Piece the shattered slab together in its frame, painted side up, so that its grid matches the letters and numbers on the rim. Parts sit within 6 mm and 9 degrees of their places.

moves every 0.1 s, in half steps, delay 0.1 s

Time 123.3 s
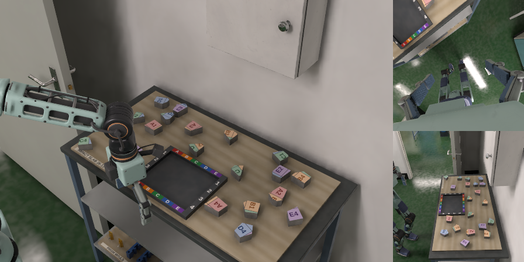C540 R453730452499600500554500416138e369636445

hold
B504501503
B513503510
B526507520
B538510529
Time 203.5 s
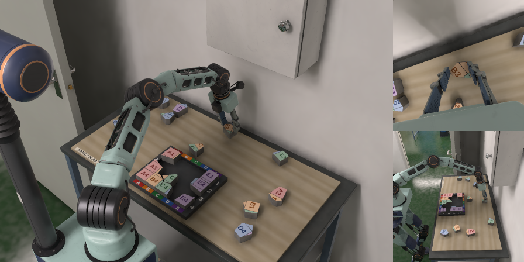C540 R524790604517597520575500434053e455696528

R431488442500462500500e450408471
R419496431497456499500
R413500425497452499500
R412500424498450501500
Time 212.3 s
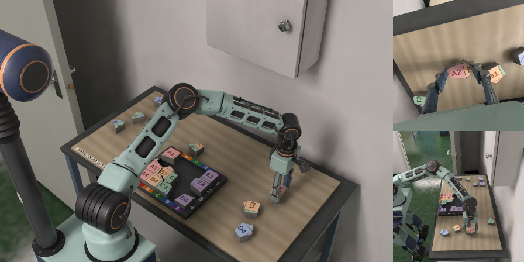C540 R565794523500600500441500419066e483691514

R441470527500474500500
R412488541500464500500
R399496547500458500500
R393498548498454501500e418462513
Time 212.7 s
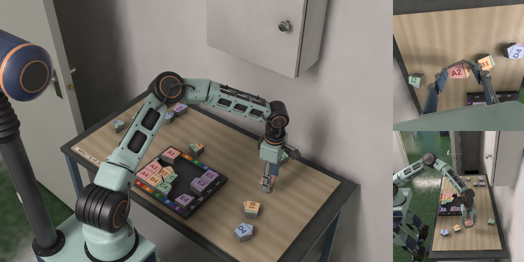C540 R550788529500600501460501408066e468681517

R391498549498454501500
R393500548498454501500
R391498549501454502500
R391498549501454502500e430472495
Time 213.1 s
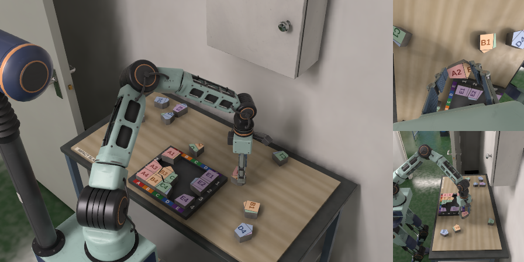C540 R527788540500600500495500400066e451673517

R391498549498454501500
R391500549498454501500
R393498548501454502500
R393498548501454502500
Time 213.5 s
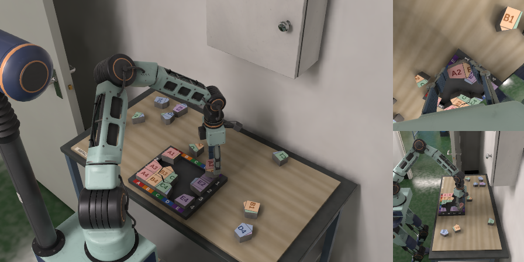C540 R503788551500600500529500404066e437668515

R391498549500454500500e446490490
R391500549498454501500e447494492
R395500547499456503500e454496492
R406502542501460502500
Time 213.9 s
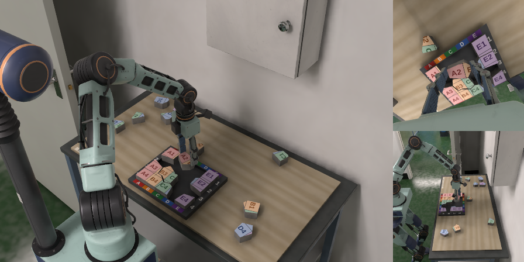C540 R479788561500600500561500421066e425667513

R420506535501466502500
R449506524501478502500
R474504512501490502500
R492500505501496502500
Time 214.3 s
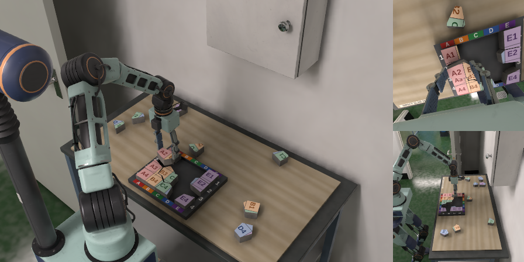C540 R464789568499600500577501436066e421667512

R498498501
hold
hold
R500500500
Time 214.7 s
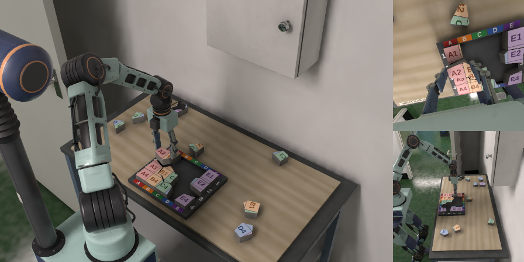C540 R464789568499600501577501437066e421667512

R500504500497500499500
R503508501
R503510501
R502510499
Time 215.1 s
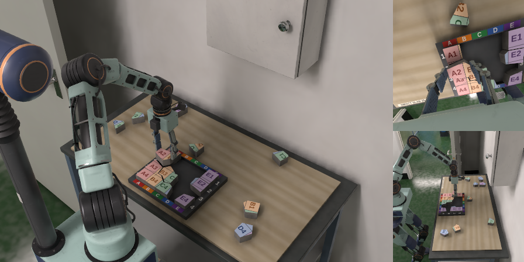C540 R464791568499600499577500437066e422668513

R501510497501500502500
R499510498
R502510499
R502510499501502502500
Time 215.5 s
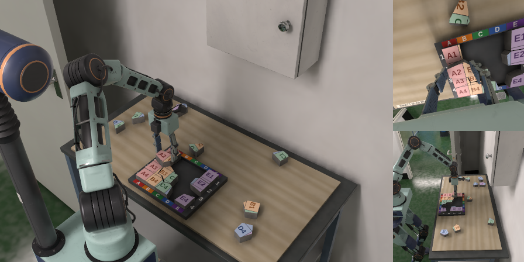C540 R464794568498600500577501437066e422669514

R502510499
R500510500504500502500
R499510498505498504500
R501508497503500505500
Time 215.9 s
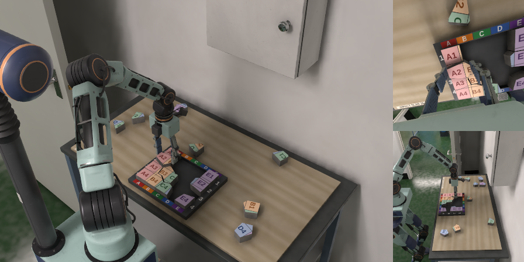C540 R464796568496600502577504437066e425669515

R501508497503500505500
R501510497503500505500
R501508497502500503500
R501504497501500502510
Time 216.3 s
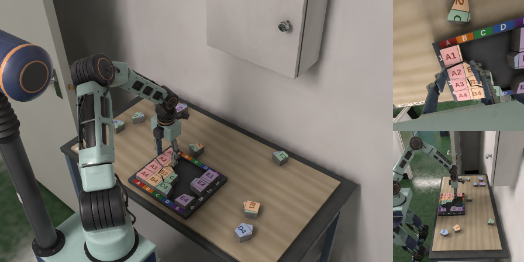C540 R464798567493600505577509436066e428669515

R499504498500500500508
hold
hold
hold
R498498501
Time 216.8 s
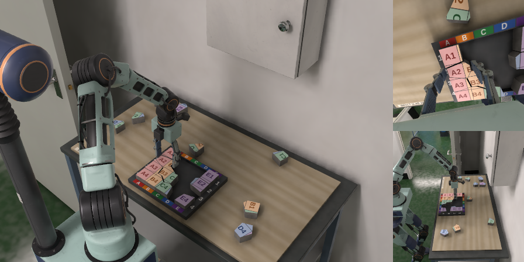C540 R464799567493600505577509436074e428669515

R494498506
R493498507
R493500504
hold
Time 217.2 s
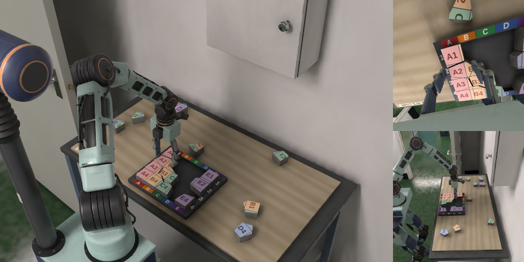C540 R463799568493600504577508436074e427669515

hold
hold
R501484502
R503470498500502500500e491486487
R520472482500508500500e498484487
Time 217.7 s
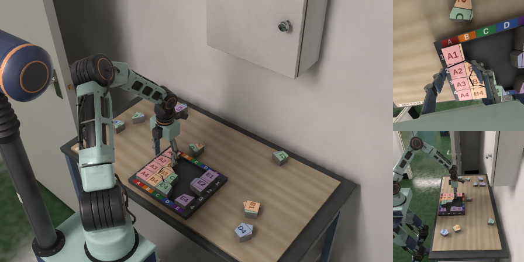C540 R463796568493600505577508436074e426668514

R540486467500516500492e510486489
R567496449499526498500
R584500435498534497500
R589500428497538499500
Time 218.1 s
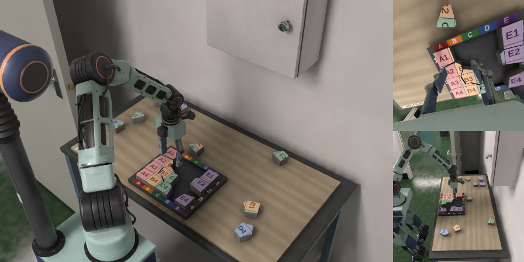C540 R474794560495600505566507425066e431665512

R591500427497538499500
R592500425496538498500e538500499
R589500428496536498500e535504503
R590502429496536498500e541506504
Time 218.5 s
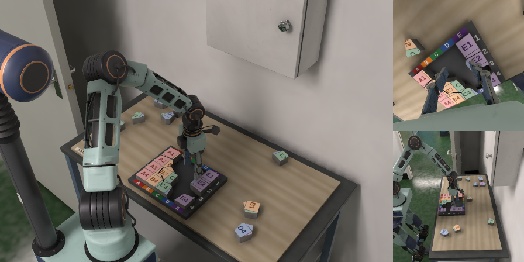C540 R494793544497600505542506410066e440664511

R593502427496538498500e547510505
R592502428496538498500e548514504
R587500429496536498500e550516503
R589500428496536498500e554518503
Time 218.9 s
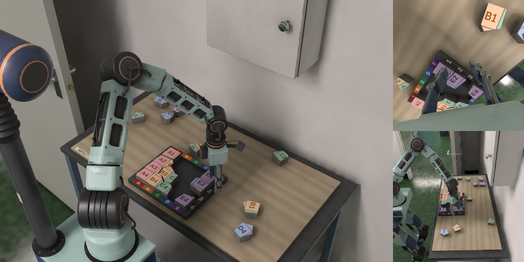C540 R514794528499600503515503401066e451667512

R588500430497536499500e557522503
R581500438497534499500
R566500447497528499500
R542500465497516499500
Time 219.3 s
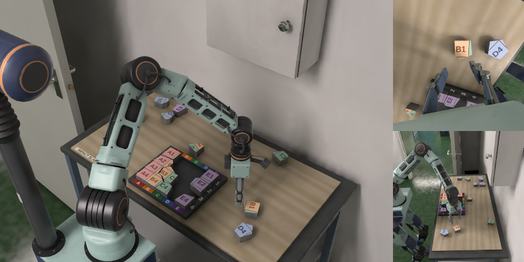C540 R532794514499600501488501401066e464671512

R521500484499508498500
R508500495
hold
hold
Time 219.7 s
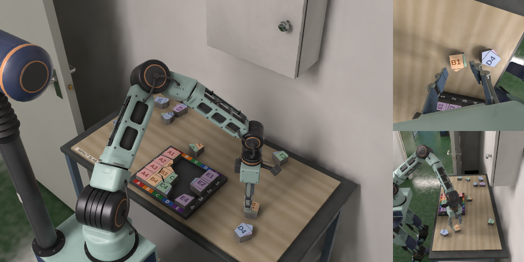C540 R537794510500600500482500402066e466672512

hold
R498510501
R498518501
R497524499
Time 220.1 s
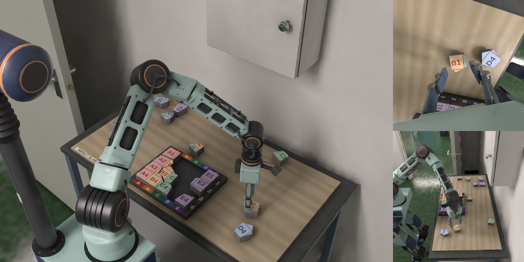C540 R536795510500600500483500402066e466673512

R497526499
R500520500
R501514502500500500478
R500508500
